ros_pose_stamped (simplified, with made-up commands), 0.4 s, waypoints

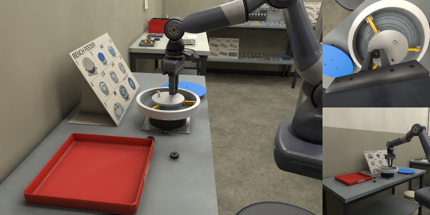R 556 141 119, -1 0 -100, -5 100 0, 23. Camera 216 1001 479, 37 -83 -42, -91 -42 1
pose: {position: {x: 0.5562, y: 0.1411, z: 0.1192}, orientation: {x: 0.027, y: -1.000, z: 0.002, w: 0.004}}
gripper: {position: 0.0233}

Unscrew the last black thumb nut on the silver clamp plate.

pose: {position: {x: 0.5562, y: 0.1414, z: 0.1183}, orientation: {x: -0.299, y: -0.954, z: 0.002, w: 0.005}}
gripper: {position: 0.0383}
